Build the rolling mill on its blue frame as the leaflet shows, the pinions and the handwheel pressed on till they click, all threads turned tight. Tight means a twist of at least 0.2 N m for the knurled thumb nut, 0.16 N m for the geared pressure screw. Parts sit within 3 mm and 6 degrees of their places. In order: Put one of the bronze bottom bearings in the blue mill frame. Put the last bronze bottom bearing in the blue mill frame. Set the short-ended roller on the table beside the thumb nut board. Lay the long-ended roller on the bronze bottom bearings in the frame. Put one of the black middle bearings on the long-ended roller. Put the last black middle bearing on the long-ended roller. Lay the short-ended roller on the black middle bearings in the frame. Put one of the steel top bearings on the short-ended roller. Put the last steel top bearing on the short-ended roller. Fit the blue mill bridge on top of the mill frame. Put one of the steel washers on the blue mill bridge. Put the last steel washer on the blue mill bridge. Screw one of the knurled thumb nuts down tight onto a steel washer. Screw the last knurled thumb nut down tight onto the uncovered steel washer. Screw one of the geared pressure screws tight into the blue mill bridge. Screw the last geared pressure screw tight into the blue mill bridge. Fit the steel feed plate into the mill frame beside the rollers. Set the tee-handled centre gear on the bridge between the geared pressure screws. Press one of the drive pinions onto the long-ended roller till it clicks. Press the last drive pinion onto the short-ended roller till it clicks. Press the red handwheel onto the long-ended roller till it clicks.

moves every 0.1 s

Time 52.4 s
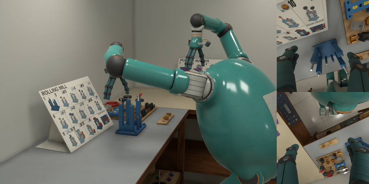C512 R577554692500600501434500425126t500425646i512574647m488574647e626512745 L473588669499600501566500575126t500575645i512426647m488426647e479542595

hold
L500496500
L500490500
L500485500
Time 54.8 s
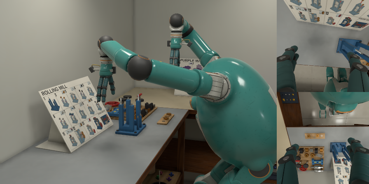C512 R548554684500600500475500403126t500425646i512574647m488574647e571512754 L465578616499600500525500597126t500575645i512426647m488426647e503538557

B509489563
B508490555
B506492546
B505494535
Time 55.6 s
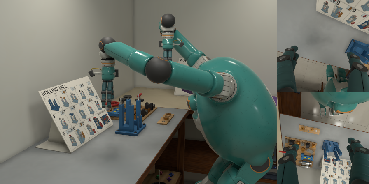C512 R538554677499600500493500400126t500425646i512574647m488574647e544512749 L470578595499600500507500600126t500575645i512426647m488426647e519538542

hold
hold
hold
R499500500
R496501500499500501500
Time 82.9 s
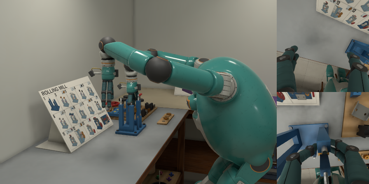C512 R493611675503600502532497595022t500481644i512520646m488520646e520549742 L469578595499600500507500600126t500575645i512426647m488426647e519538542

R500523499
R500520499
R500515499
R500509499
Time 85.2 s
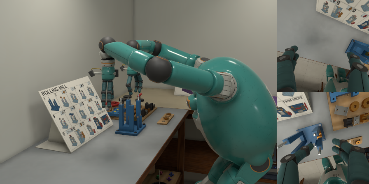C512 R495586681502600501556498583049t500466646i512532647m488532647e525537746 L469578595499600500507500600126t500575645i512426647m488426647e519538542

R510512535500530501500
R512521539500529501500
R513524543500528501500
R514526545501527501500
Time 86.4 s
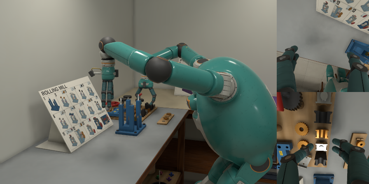C512 R511617737499600499597501474050t500466646i512533647m488533647e569543780 L469578595499600500507500600126t500575645i512426647m488426647e519538542

R505511518500511500500
R503506509500506500500
hold
hold
hold
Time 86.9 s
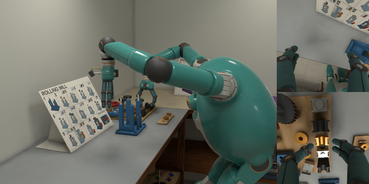C512 R512619740499600499594501467050t500466646i512533647m488533647e573543781 L469578595499600500507500600126t500575645i512426647m488426647e519538542

R499506499
R499512500
R500515500
R500514500
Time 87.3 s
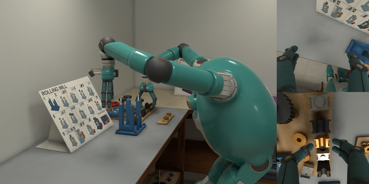C512 R512624740499600499594501467050t500466646i512533647m488533647e571544781 L469578595499600500507500600126t500575645i512426647m488426647e519538542

R500512500
R500509500
R500505500
R500502500
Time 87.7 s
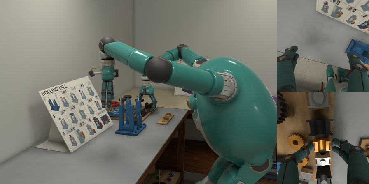C512 R512628740499600499594501467050t500466646i512533647m488533647e570546781 L469578595499600500507500600126t500575645i512426647m488426647e519538542

hold
Rt500505500i500496500m500496500
Rt500512500i500488500m500488500
Rt500507498i500495499m500495499
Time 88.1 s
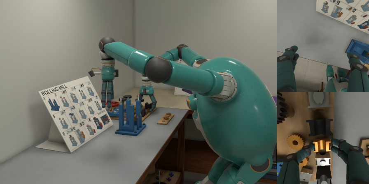C512 R512628740499600499594501467038t500472646i512527647m488527647e570546781 L469578595499600500507500600126t500575645i512426647m488426647e519538542

Rt500503500i500498500m500498500
Rt500507498i500495499m500496499
Rt500518495i500487497m500487497
Rt500526490i500479494m500480494
Rt500527489i500479493m500479493
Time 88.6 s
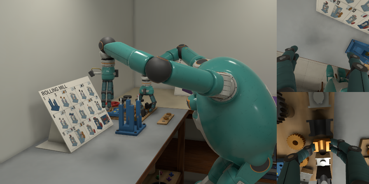C512 R512628740499600499594501467035t500474645i512526647m488526646e570546781 L469578595499600500507500600126t500575645i512426647m488426647e519538542

Ri500478493m500479493
hold
hold
R500490500
R500479498501499500500
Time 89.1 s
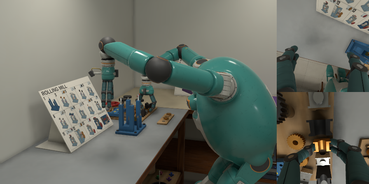C512 R512626740499600499594501467034t500475645i512525646m488526646e571545781 L469578595499600500507500600126t500575645i512426647m488426647e519538542

R501467491
R503461482500500500500
R506469469
R507482458e479495493
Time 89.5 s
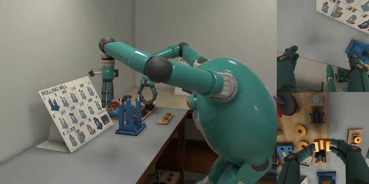C512 R513612732499600500595501467034t500475645i512525646m488526646e570543780 L470578595499600500507500600126t500575645i512426647m488426647e519538542

R508496451
R508505450
R509509449
R509509449500500500500
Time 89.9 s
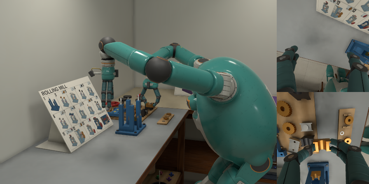C512 R517613710499600500595501467034t500475645i512525646m488526646e554543774 L469578595499600500507500600126t500575645i512426647m488426647e519538542

R509509449
R508509450e454505468
R508509450e455503463
R509509450
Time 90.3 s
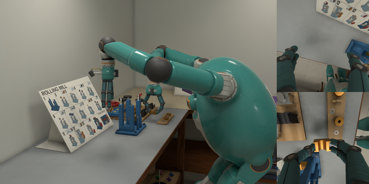C512 R521617691499600500595501468034t500475645i512525646m488526646e534546760 L469578595499600500507500600126t500575645i512426647m488426647e519538542

R509509449
R509509450
R508512454500500500500
R507515461
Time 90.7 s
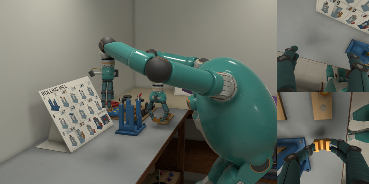C512 R525622666500600501595501467034t500475645i512525646m488526646e517550739 L469578595499600500507500600126t500575645i512426647m488426647e519538542

R504516476e487509473
R502515490
R500509498
hold
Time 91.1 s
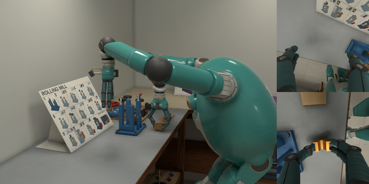C512 R527628660500600501595500467034t500475645i512525646m488526646e514554731 L469578595499600500507500600126t500575645i512426647m488426647e519538542

hold
hold
hold
R500502500
R500504500
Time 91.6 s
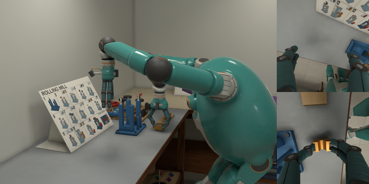C512 R527628660500600500595500467034t500475645i512525646m488526646e514554731 L469578595499600500507500600126t500575645i512426647m488426647e519538542

R500505500
R500505500
R500504500
R500504500
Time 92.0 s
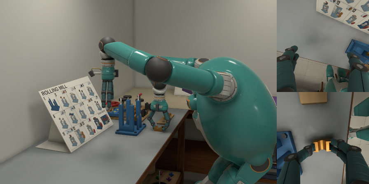C512 R527631660500600500595500468034t500475645i512525646m488526646e514556731 L469578595499600500507500600126t500575645i512426647m488426647e519538542

R500499500
R500499500
hold
hold
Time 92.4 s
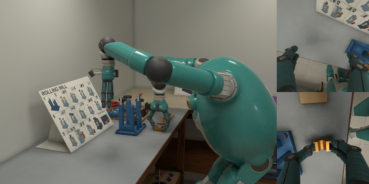C512 R527631660500600500595500467033t500475645i512525646m488526646e514556731 L469578595499600500507500600126t500575645i512426647m488426647e519538542

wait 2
Rt500520493i500484495m500484495
Rt500507498i500494499m500494499
Rt500499500i500501500m500501500
Rt500498500i500502500m500502500
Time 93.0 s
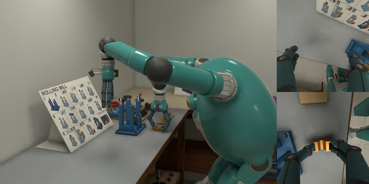C512 R527630660500600500595500467037t500473645i512527647m488527646e514556731 L469578595499600500507500600126t500575645i512426647m488426647e519538542

Rt500497500i500503500m500503500
Rt500497500i500504500m500504500
Rt500494500i500506500m500506500
Rm500504500
Ri500503500
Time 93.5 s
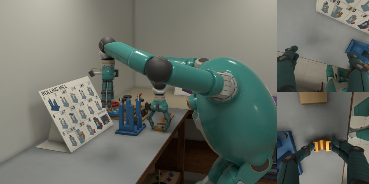C512 R527630660500600500595500467048t500468645i512532647m488532646e514556731 L469578595499600500507500600126t500575645i512426647m488426647e519538542

R500499500t500504500i500495500m500496500
R500491500i500495500
R500484500500497500500i500495500
R500486500500487500500t500503500
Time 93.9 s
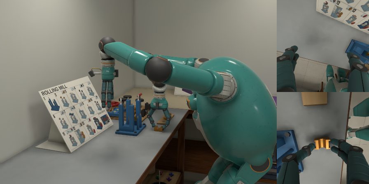C512 R527627660500600500595500469041t500471645i512528647m488529646e514553731 L469578595499600500507500600126t500575645i512426647m488426647e519538542

R500491500501476499500t500509498i500493498m500493499
R500494500501470499500t500502500i500498500m500498500
R500495500500468500500t500499500i500501500
R500495500501468500500t500496501i500503501m500502501e500494499
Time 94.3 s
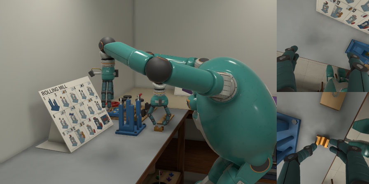C512 R527624660500600501599500511034t500475645i512525646m488526646e514552731 L469578595499600500507500600126t500575645i512426647m488426647e519538542

R500495500501468499500e500493497
R500496500501467499500
R500497500501467499500
R500498500501465499500
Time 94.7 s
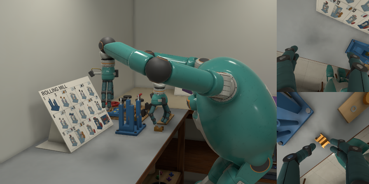C512 R527622660500600503582499557038t500472645i512527647m488527647e514550730 L469578595499600500507500600126t500575645i512426647m488426647e519538542

R500500499501463499500
R500502499501466499500
R500503500501472499500e499501499
R499503500500480499500
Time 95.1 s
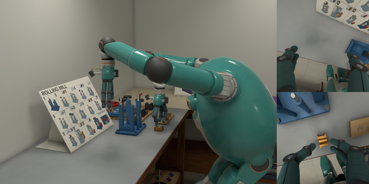C512 R527622660499600504549497587038t500472645i512527647m488527647e514551729 L469578595499600500507500600126t500575645i512426647m488426647e519538542

R499502500500486499500
R500501500500493500500
R500500500500498500500
hold
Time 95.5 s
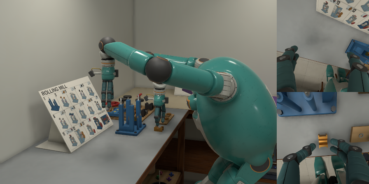C512 R526623659499600504532497595038t500472645i512527647m488527647e514552729 L469578595499600500507500600126t500575645i512426647m488426647e519538542

hold
R500506500
R500512501
R500514501
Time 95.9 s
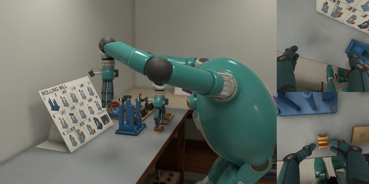C512 R526625660500600504533496594038t500472645i512527647m488527647e513554729 L469578595499600500507500600126t500575645i512426647m488426647e519538542

R500513500500499501500
R501512500
R501509500500500500500
R500505500
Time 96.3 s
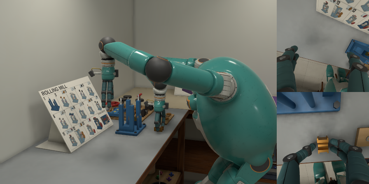C512 R527630660499600504532496595038t500472645i512527647m488527647e513557729 L469578595499600500507500600126t500575645i512426647m488426647e519538542

hold
hold
hold
R500501500
R500504500
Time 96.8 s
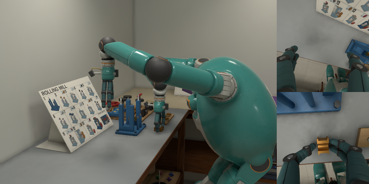C512 R526631660499600504532497595038t500472645i512527647m488527647e513557729 L469578595499600500507500600126t500575645i512426647m488426647e519538542

R500505500
R500500500
Rt500498501
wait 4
Rt500502500i500497500m500497500
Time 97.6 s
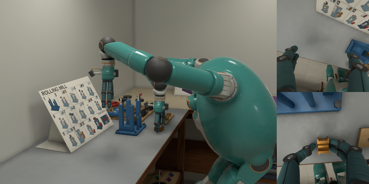C512 R526631660499600504532497595038t500472645i512527647m488527647e513558729 L469578595499600500507500600126t500575645i512426647m488426647e519538542

Rt500511500i500489500m500489500
Rt500505499i500496499m500496499
R500500501t500514496i500489497m500489497
Rt500521491i500484494m500484494
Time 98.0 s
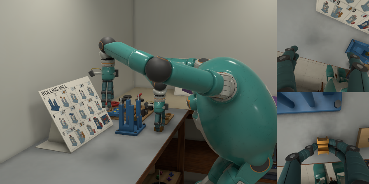C512 R526631660499600504532497595024t500479645i512521646m488520646e513558729 L469578595499600500507500600126t500575645i512426647m488426647e519538542

Rt500524489i500481493m500481493
Rt500524489i500481493m500480493
Ri500481493
hold
hold
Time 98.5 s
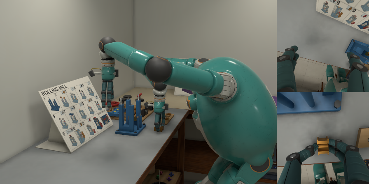C512 R526631660499600504532496595022t500481644i512520646m488520646e513558729 L469578595499600500507500600126t500575645i512426647m488426647e519538542

R500490500
R499478500
R495466499
R491457498
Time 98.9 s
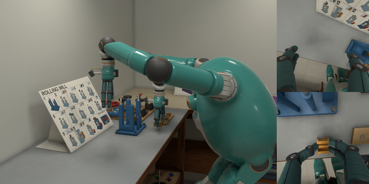C512 R526623660499600504532497595022t500481644i512520646m488520646e514552730 L469578595499600500507500600126t500575645i512426647m488426647e519538542

R483454496
R476456494
R469460493e503479496
R464464492e502482493
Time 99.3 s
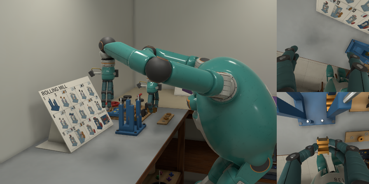C512 R516604657499600504532497595022t500481644i512520646m488520646e515542729 L469578595499600500507500600126t500575645i512426647m488426647e519538542

R461466491e499487490
R459468491e499489486
R459470491e498490483
R460471491499500501500e498490481
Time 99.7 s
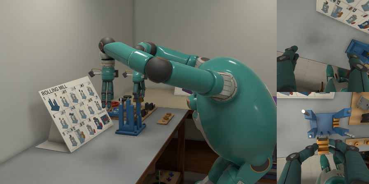C512 R498589653499600504532497595022t500481644i512520646m488520646e515537723 L469578595499600500507500600126t500575645i512426647m488426647e519538542

R463480491e498493482
R470493493
R482507496
R494518499
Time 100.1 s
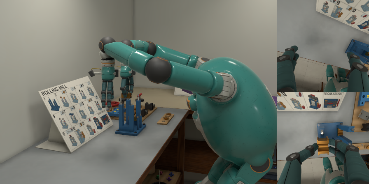C512 R485585650499600503532498595022t500481644i512520646m488520646e514536717 L469578595499600500507500600126t500575645i512426647m488426647e519538542

R500521500
R501516500
R500509500
R500503500
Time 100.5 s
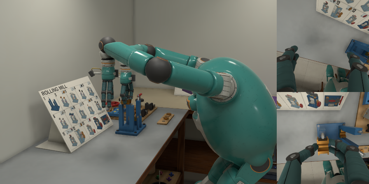C512 R485592650498600503532498595022t500481644i512520646m488520646e513540717 L469578595499600500507500600126t500575645i512426647m488426647e519538542

hold
hold
hold
R500501500
R501503500501499499500
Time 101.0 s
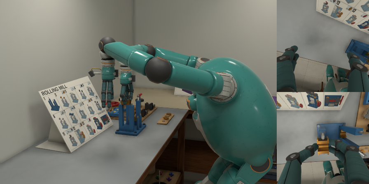C512 R485593650498600503532498595022t500481644i512520646m488520646e513540718 L469578595499600500507500600126t500575645i512426647m488426647e519538542

R501504500
R500505499
R500505500
R500504500
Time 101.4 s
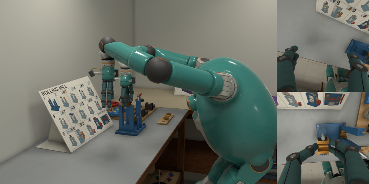C512 R485595650499600504531497595022t500481644i512520646m488520646e512541717 L469578595499600500507500600126t500575645i512426647m488426647e519538542

hold
hold
hold
R500508499
R500516499
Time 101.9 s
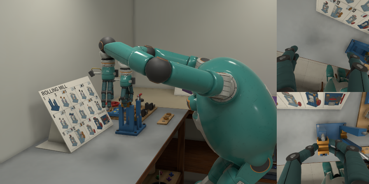C512 R485597650499600504531497595022t500481644i512520646m488520646e512542717 L469578595499600500507500600126t500575645i512426647m488426647e519538542

R500521499499500500500
R500522499
R500523499
R500523499
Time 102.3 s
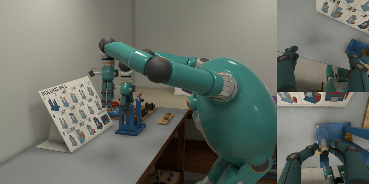C512 R485607650499600503531497595022t500481644i512520646m488520646e511548718 L469578595499600500507500600126t500575645i512426647m488426647e519538542

R500524499
R500523499
R500520498499500501500
R500515498
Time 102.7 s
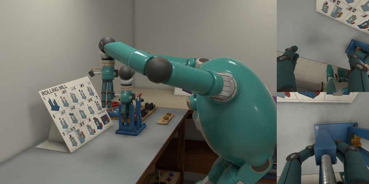C512 R485617650499600503532497595022t500481644i512520646m488520646e510553718 L469578595499600500507500600126t500575645i512426647m488426647e519538542

R500508499
R500505499i500480493m500479492
hold
hold
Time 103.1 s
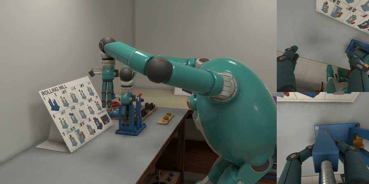C512 R485617650498600503531498595022t500481644i512520646m488520646e510553718 L470578595499600500507500600126t500575645i512426647m488426647e519538542

R499500500500500500500
hold
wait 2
R500500500
hold
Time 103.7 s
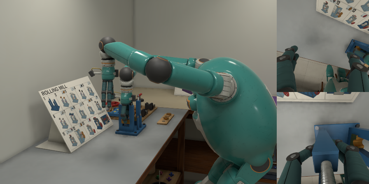C512 R485617650498600503531498595022t500481644i512520646m488520646e510553718 L469578595499600500507500600126t500575645i512426647m488426647e519538542

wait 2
Rt500521490i500481493m500480492
R500503499t500511496i500491497m500490497
R500505498t500499500i500500501m500500501
Rt500498500i500502500m500501500
R500505499500500499500t500497500i500502500m500502500
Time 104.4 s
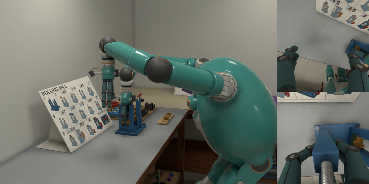C512 R485618650497600502532499595026t500479645i512523647m488523647e510553718 L470578595499600500507500600126t500575645i512426647m488426647e519538542

R501505499t500496500i500503499m500503499
hold
hold
R501495500m500501500
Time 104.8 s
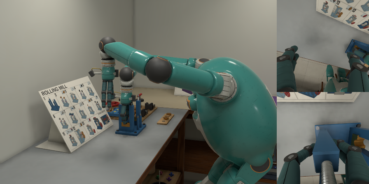C512 R485617650498600502532499595032t500476645i512525646m488525646e510554719 L470578595499600500507500600126t500575645i512426647m488426647e519538542

R501484500t500498500m500501500
R499466500
R500455500t500494500i500504500m500505500
R500450500500503500500t500492500i500507500m500507500
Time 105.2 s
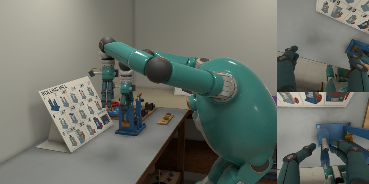C512 R485605650498600503532498595035t500474645i512526646m488526646e511547718 L469578595499600500507500600126t500575645i512426647m488426647e519538542

R499449503500507500500t500493501
R495452512500514501500
R492460521500520502500
R489477528500525502500
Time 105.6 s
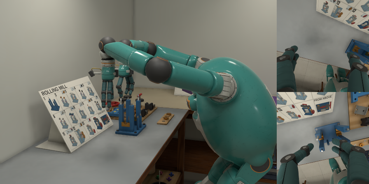C512 R482583656497600502554500584049t500467646i512532646m488532646e514537720 L469578595499600500507500600126t500575645i512426647m488426647e519538542

R487496533500527502500
R485511538499526502500
R483519543499524502500e509507531
R483522545499522501500e510508530
